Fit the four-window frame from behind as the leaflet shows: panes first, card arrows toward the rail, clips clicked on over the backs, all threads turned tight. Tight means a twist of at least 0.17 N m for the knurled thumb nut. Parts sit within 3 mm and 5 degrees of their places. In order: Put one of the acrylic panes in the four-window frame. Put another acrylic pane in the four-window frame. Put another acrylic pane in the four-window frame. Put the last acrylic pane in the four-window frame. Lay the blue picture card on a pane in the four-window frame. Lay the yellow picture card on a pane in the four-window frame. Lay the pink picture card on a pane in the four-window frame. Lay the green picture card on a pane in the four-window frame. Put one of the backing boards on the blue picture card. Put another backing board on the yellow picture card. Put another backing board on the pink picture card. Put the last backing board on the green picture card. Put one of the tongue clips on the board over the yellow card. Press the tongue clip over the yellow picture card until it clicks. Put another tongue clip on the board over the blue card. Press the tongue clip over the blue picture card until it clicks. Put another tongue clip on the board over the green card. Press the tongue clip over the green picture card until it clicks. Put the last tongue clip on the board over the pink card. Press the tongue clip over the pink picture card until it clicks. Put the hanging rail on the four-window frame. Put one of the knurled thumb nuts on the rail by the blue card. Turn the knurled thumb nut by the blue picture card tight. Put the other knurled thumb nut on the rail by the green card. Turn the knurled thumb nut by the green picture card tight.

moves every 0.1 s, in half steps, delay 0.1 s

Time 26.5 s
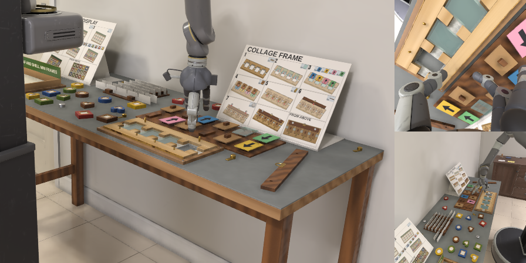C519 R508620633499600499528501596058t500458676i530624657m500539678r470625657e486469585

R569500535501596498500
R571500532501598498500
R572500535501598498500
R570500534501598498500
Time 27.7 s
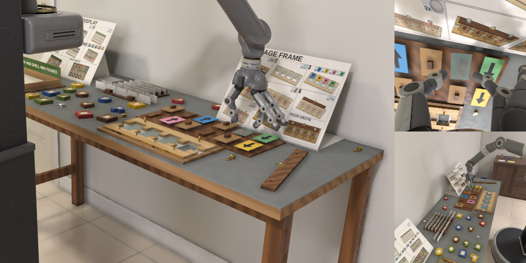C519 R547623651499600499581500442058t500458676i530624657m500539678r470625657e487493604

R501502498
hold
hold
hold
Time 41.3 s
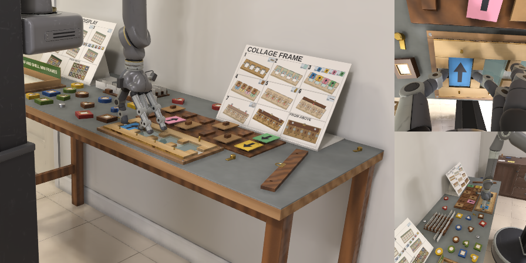C519 R454629649500600500575500434058t500458676i530618663m500540678r470618663e446463633

R500496500r500505496
R501478498i500502498r500503497
R511460497
R546458485
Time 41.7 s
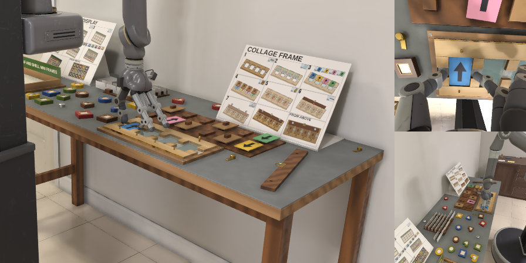C519 R454627649500600500575500434058t500458676i530624658m500540678r470623659e446461632

R583468473i500503497
R610484464e579494433
R620494463e585508431
R621500461e577516432
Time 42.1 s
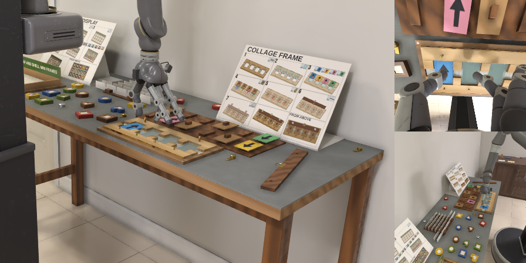C519 R470620644500600500575500434058t500458676i530622660m500540678r470624657e456456620

R619500460e570520433
R619500460e566522433
R621500461e558524435
R620502463e553530440
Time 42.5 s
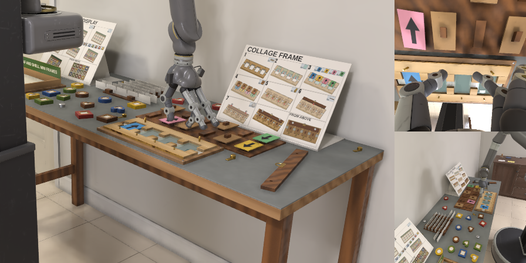C519 R496620635500600500575500434058t500458676i530622660m500540678r470624657e472460605

R620500463e548532441
R618500462e543536446
R619500460e539540450
R616500463e536546456
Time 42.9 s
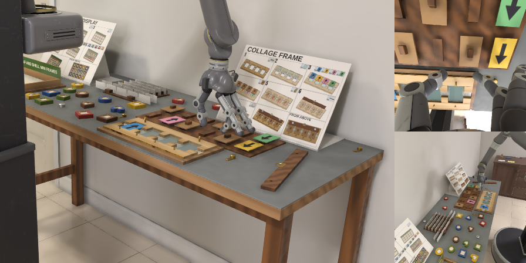C519 R523620626499600500575500434058t500458676i530622660m500540678r470624657e483468592

R605504466e532548464
R575514476e524546479
R545522487
R518518496
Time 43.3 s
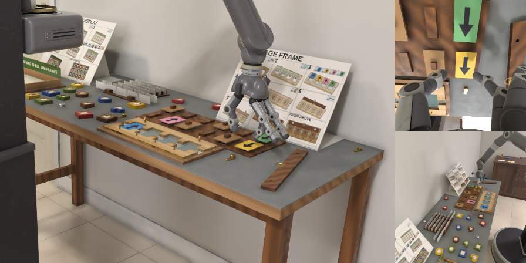C519 R546622618499600500575501434058t500458676i530622659m500540678r470624657e491481583

R504508500
R499502502
hold
hold
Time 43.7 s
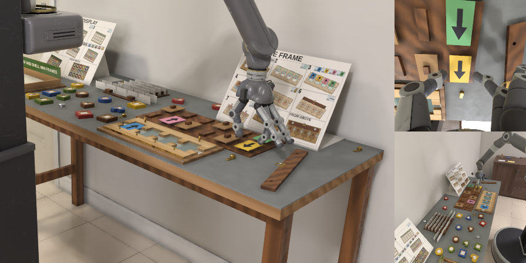C519 R548624617499600500575500434058t500458676i530622660m500540678r470624657e491482583

hold
R498484499
R494472495
R481470477
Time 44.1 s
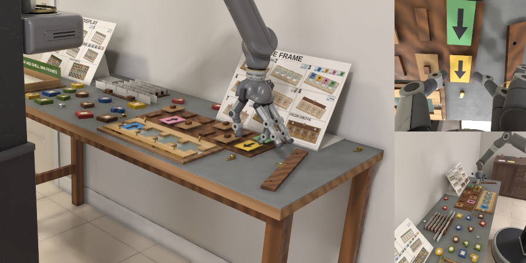C519 R548622617500600500575500434058t500458676i530622659m500540678r470624657e490479583

R466476460
R468482461
R474490471
R487496486
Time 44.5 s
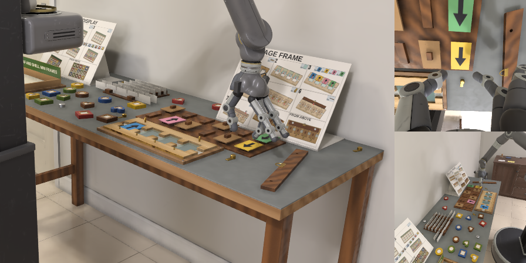C519 R541617610500600500575500434058t500458676i530622660m500540678r470624657e488470579

R497500496
hold
hold
R509504509
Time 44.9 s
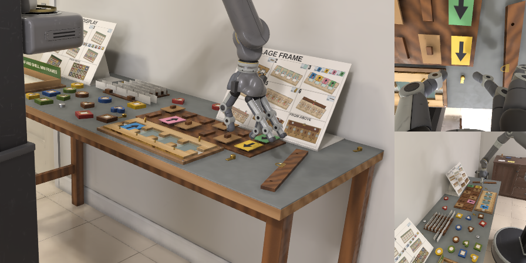C519 R540617609500600500575500434058t500458676i530622660m500540678r470624657e488470579

R519508521
R529514535
R534520540
R526526529
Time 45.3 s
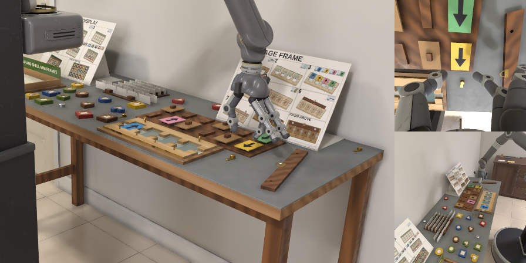C519 R544619614500600500575500434058t500458676i530622659m500540678r470624657e489475581

R514526516
R504516505
R500506500
hold
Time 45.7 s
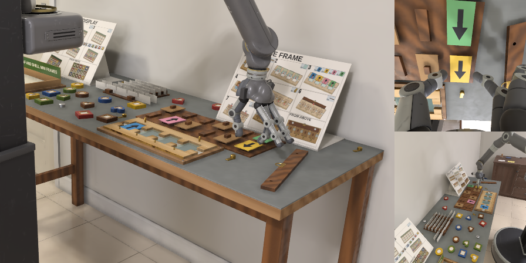C519 R548624618499600500575500434058t500458676i530622659m500540678r470624657e491482584

hold
hold
R500510500
R500522500e506518496
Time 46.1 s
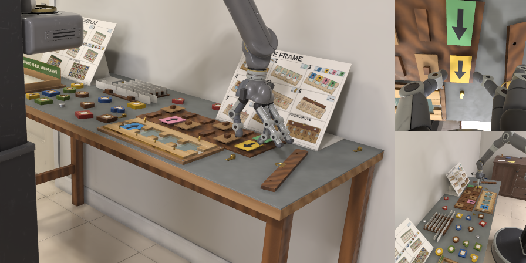C519 R548624618500600500575500434058t500458676i530622659m500540678r470624657e491482585

R500526500e506520496
R500524500e504518500
R499516502
R499508502
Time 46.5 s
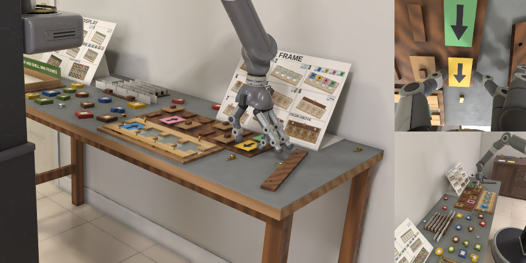C519 R548630618499600500575500434058t500458676i530622660m500540678r470624657e492486584

hold
hold
Rt500504500i500503497m500496500
Rt500505500
Rt500505500m500496500
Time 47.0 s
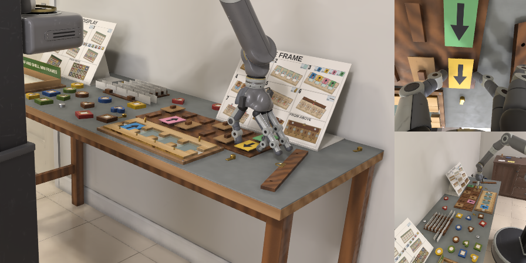C519 R548630618500600500575500434056t500459676i530622660m500538678r470624657e492486585

Rt500505500m500496500
Rt500502500i500503498r500499501
Rt500502499i500499500m500495499r500494505
R501498498t500503499i500497502r500493506
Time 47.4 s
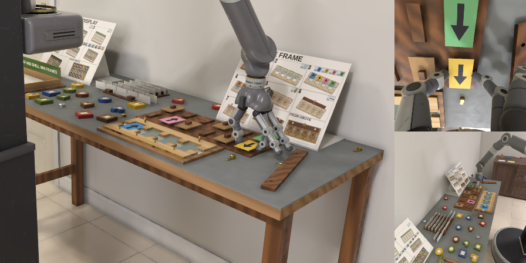C519 R548630618500600500575500434052t500462676i530622660m500537678r470623659e492486584

R498480499500498500500i500493505m500495499r500492506
R493458501500492500500i500493505r500492506
R467452508500462500500i500494505r500493505
R437460513500430500500i500495504
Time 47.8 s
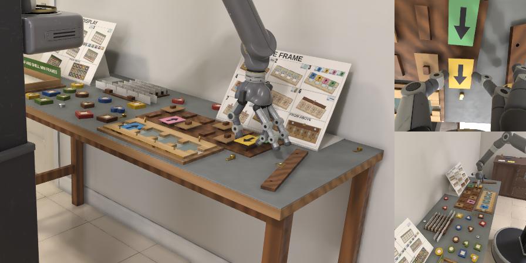C519 R546624618500600500579500439052t500462676i530615664m500536678r470614665e491482584

R418478519500410500500
R411492520500400500500e488466487
R409500521499396502500e492476489
R411500520499398502500e490478497
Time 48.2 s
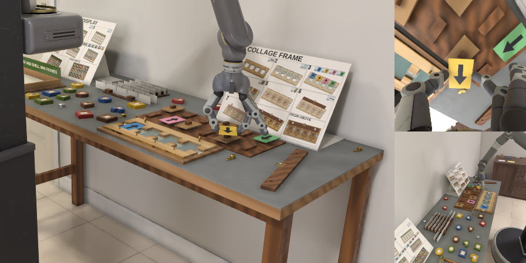C519 R528620622501600500600499506052t500462676i530611667m500536678r470611668e488471582

R410500519499398502500e489478503
R409500521499398502500e489480508
R409500521499398502500e488484510
R410500519500398500500e488486514
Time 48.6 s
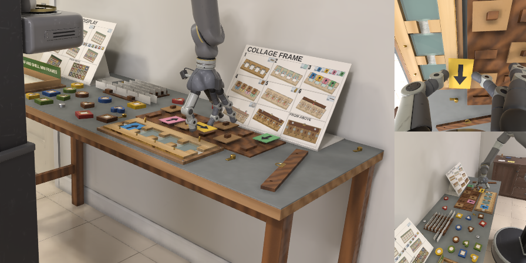C519 R506620627500600500558500582052t500462676i530611667m500536678r470611668e484465583

R410500519500398500500e486486520
R409500521499400502500
R410500519499398502500
R411500520500398500500
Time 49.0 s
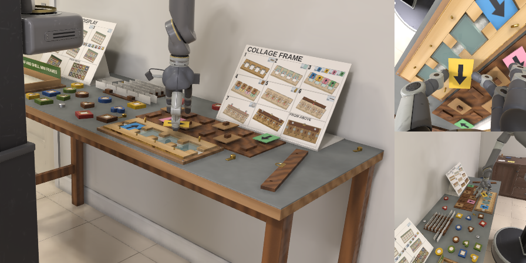C519 R488620632500600500492500600052t500462676i530611668m500536678r470611668e482463587

R414506519500402500500
R421514518499412502500e487506543
R447530511499444502500e497522537
R478540504499478502500e503532533
